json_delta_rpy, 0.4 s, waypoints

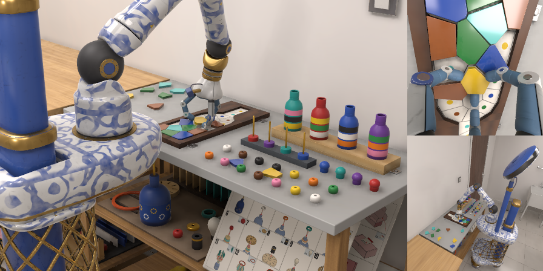R 480 97 14, -13 18 -98, 41 91 12, 44, tips 0 -31 133, 25 14 132, -27 14 132. Base. Camera -812 -1275 708, 64 67 -36, 72 -69 0

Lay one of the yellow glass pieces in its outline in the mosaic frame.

{"arm": {"position": {"x": 0.1, "y": 0.0, "z": 0.3}, "grip": 0.29, "thumb": {"thumb_x": 0.0, "thumb_y": 1.1, "thumb_z": -0.4}, "index": {"index_x": -0.1, "index_y": 0.0, "index_z": 0.8}, "middle": {"middle_x": 1.0, "middle_y": 0.0, "middle_z": 0.0}}, "base": {"forward": 0.0, "left": 0.2, "turn_left": 0.0}}
